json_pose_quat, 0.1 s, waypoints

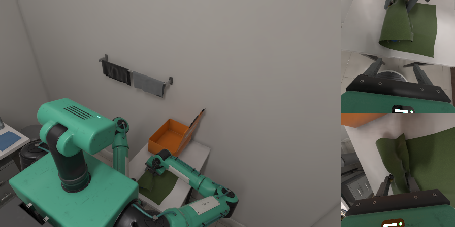R 496 11 29, 1 36 -93, 1 -93 -36, 46. L 317 -24 22, 57 1 -82, 0 -100 -1, 90. Base. Camera -138 -368 1063, 72 33 -61, 49 -87 10
{"right": {"position": [0.496, 0.011, 0.029], "rotation": [0.184, -0.983, -0.005, -0.004], "gripper": 0.046}, "left": {"position": [0.317, -0.024, 0.022], "rotation": [0.003, -0.955, 0.001, -0.298], "gripper": 0.090}, "base": [0.000, 0.000, 0.000]}

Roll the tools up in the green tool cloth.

{"right": {"position": [0.496, 0.014, 0.026], "rotation": [0.140, -0.990, -0.005, -0.003], "gripper": 0.043}, "base": [0.000, 0.000, 0.001]}
